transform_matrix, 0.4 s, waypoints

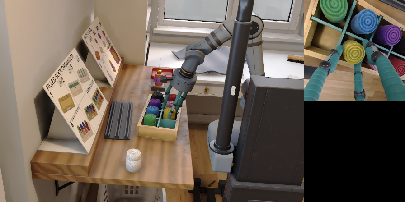R 265 351 85, 15 26 -95, 47 83 30, 55. Base. Camera -1170 422 839, 90 1 -45, 4 -100 6
matrix: -0.867 0.474 0.153 0.265 0.498 0.827 0.261 0.351 -0.002 0.303 -0.953 0.085; gripper: 0.055
base: 0.000 0.000 0.000

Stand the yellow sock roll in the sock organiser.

matrix: -0.870 0.467 0.158 0.265 0.493 0.828 0.267 0.351 -0.007 0.310 -0.951 0.081; gripper: 0.070
base: -0.001 0.000 0.000
